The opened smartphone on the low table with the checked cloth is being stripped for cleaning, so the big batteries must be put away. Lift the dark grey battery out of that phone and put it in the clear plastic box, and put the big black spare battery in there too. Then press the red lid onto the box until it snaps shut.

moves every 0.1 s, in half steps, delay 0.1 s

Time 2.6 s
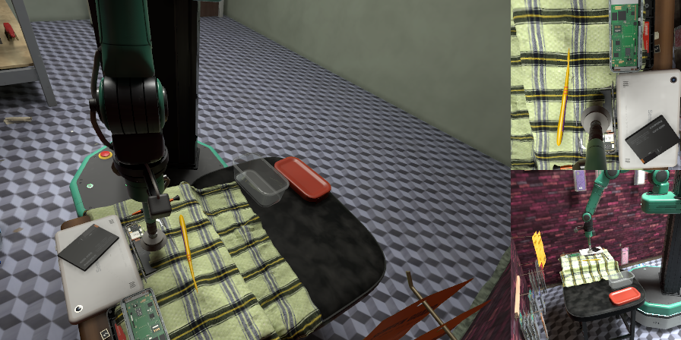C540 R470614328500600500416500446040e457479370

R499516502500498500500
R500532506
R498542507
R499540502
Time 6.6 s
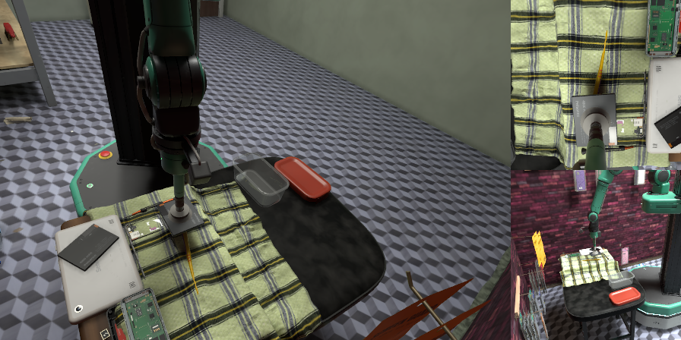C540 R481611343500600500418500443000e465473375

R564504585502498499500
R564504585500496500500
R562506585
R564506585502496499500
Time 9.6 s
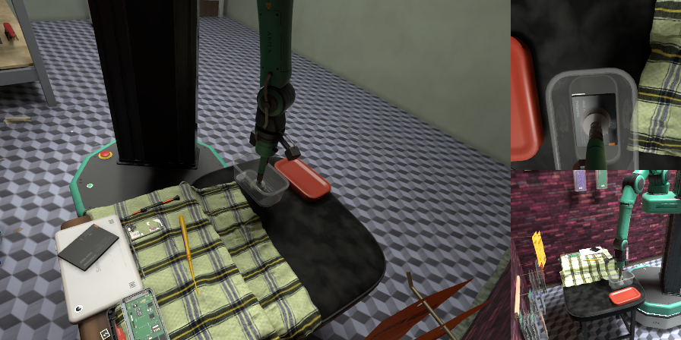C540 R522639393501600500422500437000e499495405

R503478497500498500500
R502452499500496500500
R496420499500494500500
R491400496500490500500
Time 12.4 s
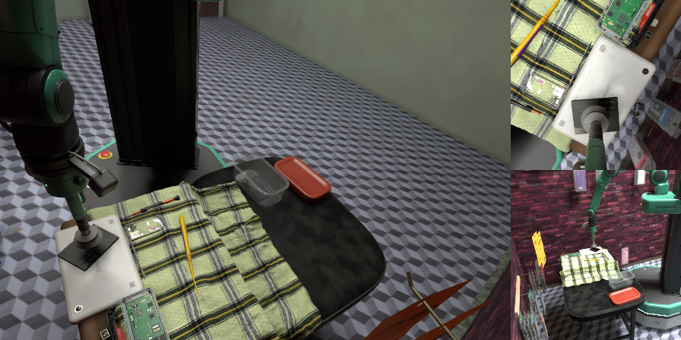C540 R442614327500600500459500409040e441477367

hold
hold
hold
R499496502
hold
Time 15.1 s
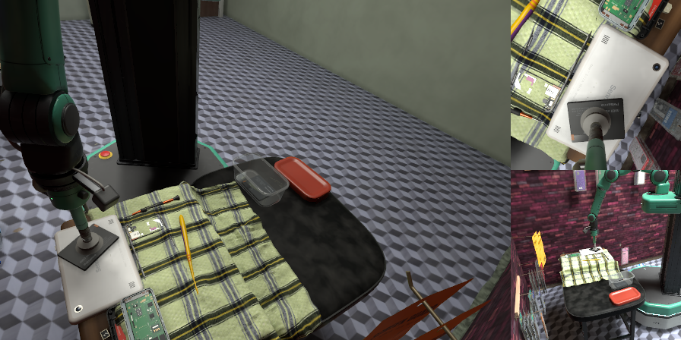C540 R441622328500600500459500409000e440485366

hold
hold
hold
R501480502
R506458507500496500500
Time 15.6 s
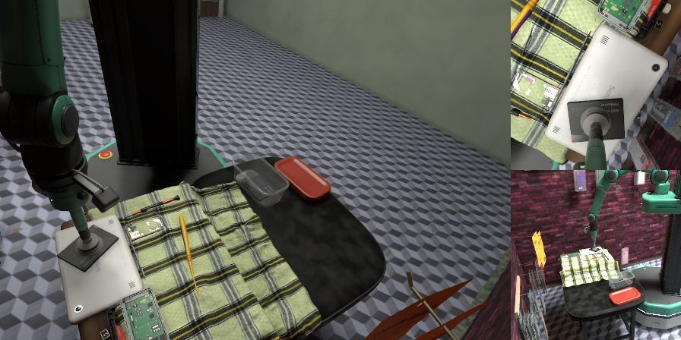C540 R441622328500600500459500409000e440484366

R526442520500484500500
R548442539502474499500
R566460555502470499500
R577486564502470499500
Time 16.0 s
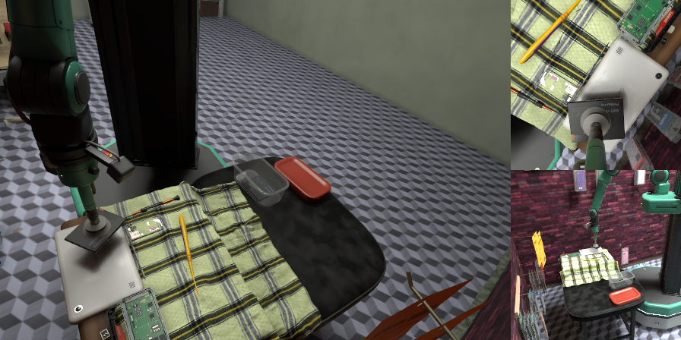C540 R448611334500600499471499404000e446471370

R581502570502468499500
R581504570502468499500
R582506569502468499500
R582506569501468498500
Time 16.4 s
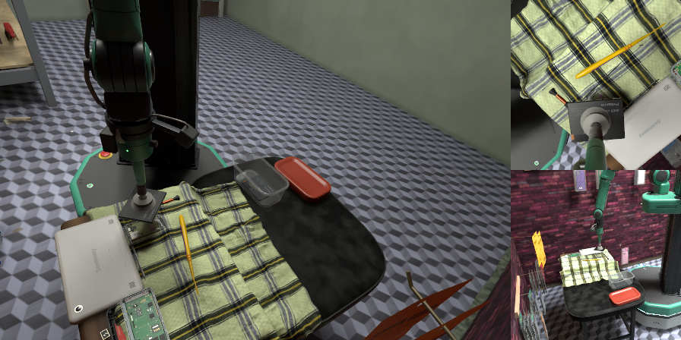C540 R464610347499600500491500400000e456468375

R582506569501470498500
R580504568499470498500
R582504567500468500500
R581506570502468499500
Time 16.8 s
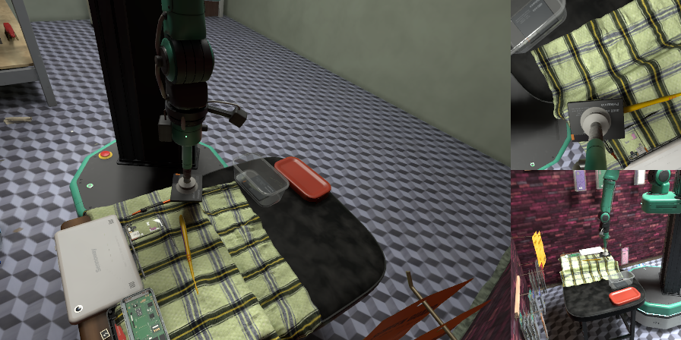C540 R484612363499600499517499401000e474467385

R582506569501470498500
R582506569501470498500
R582506569502470499500
R581506570502468499500
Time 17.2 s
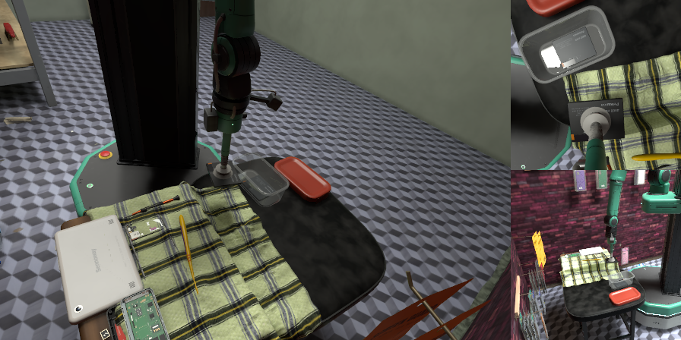C540 R500613376499600499537499407000e484468393

R579510566501470498500
R574516561501472498500
R553522544501478498500
R529526525502486499500
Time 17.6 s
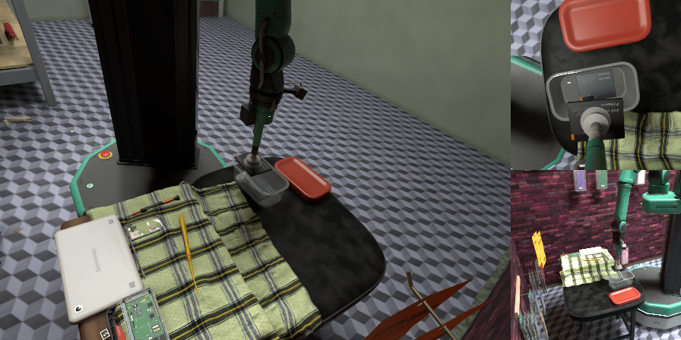C540 R517615390500600499556500417000e495472404

R513518509
hold
hold
hold
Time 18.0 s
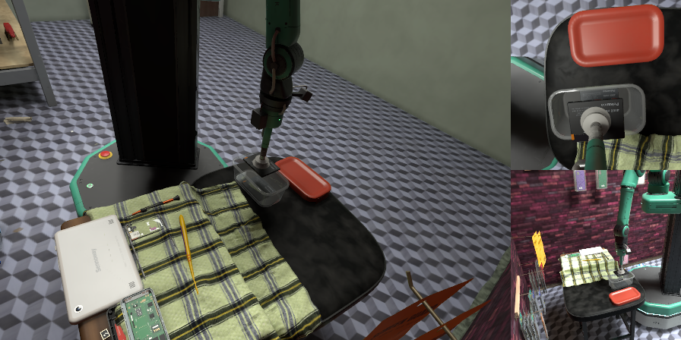C540 R521619394500600500561500421000e497476407

R499516498
R501536498499500498500
R501554498
R501562498
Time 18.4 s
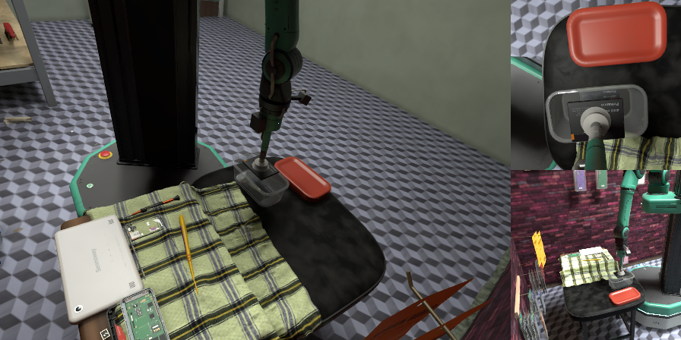C540 R521624394500600500561500421000e498482406

R500558500
R500548500
R500534500
R499524498
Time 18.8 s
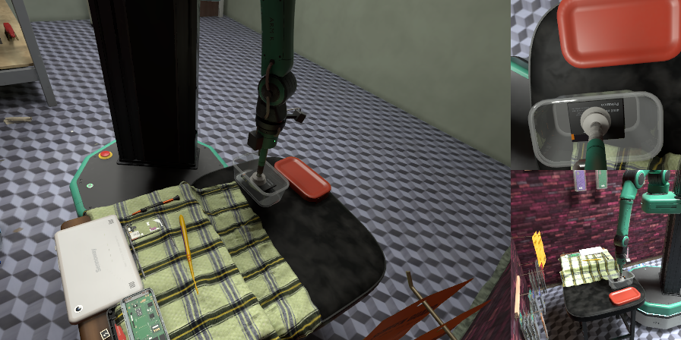C540 R521635394500600500561500421000e499492406

R501512498
R499504498
hold
hold
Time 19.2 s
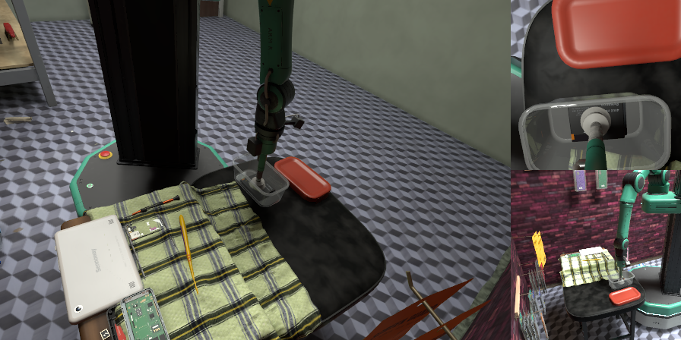C540 R521637394500600500561500421000e499494406

R498502501500502500530
R500500500
hold
hold
hold
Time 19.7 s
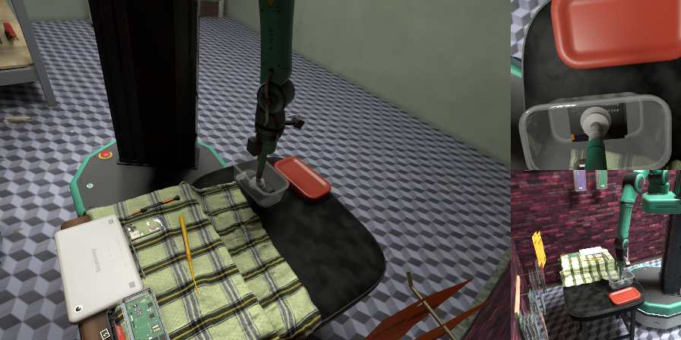C540 R522638394500600500561500420040e499493406

hold
R496488501
R498470501
R506444500
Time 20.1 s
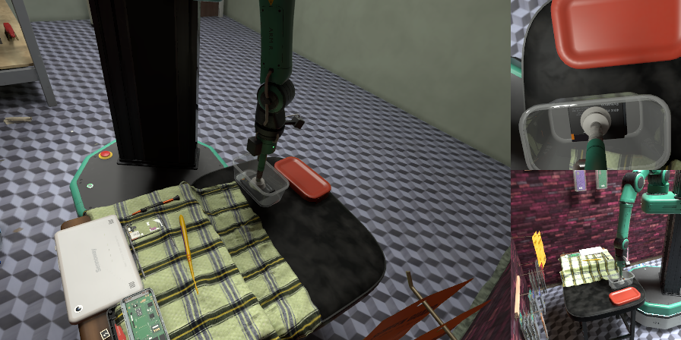C540 R521637394500600500561500420040e499492406

R516418504500498500500
R534416512
R559434522
R582462528
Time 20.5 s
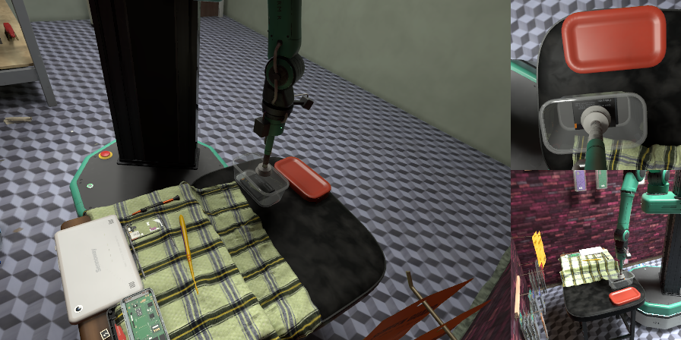C540 R525622395501600499561499421040e499479408

R597488532
R594514533502500501500
R584534529
R564542522
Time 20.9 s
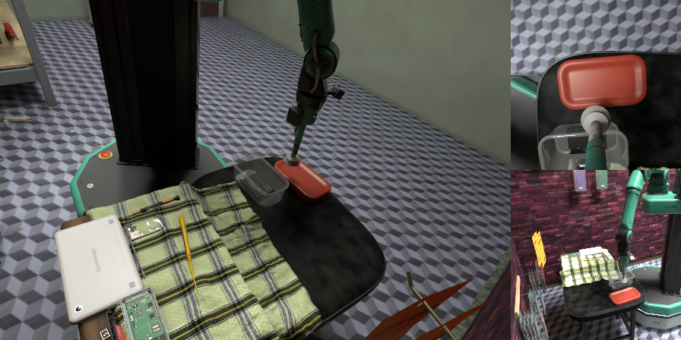C540 R547620402499600500561500421040e507486416

R534542512
R514530505
hold
hold
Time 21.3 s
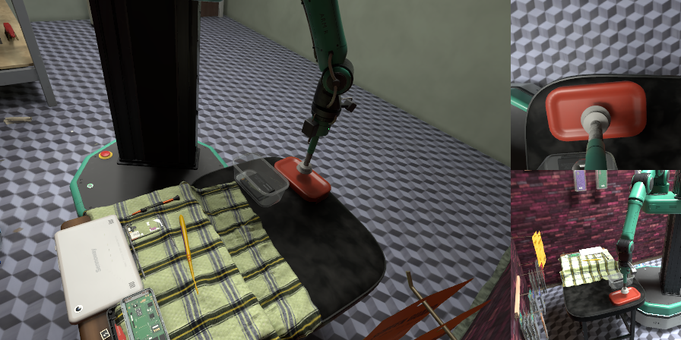C540 R554627404499600500561501421040e508495418

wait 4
R498498501
hold
hold
R498512501
